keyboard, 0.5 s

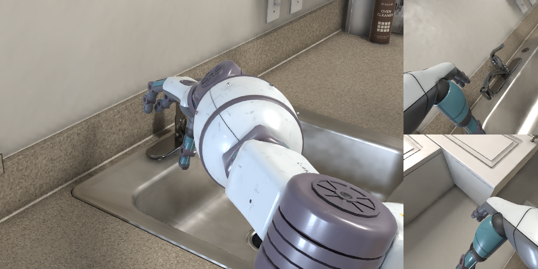R 329 327 1397, -99 -10 -5, -1 -37 93, 119, tips 21 -14 152, 30 130 154, 6 130 155. L -44 593 1149, -32 91 28, 42 40 -81, 119, tips 21 14 152, 30 -130 154, 6 -130 154. Camera 1650, 1 46 89, 100 -3 0

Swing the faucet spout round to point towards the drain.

L> d3 f11 w1
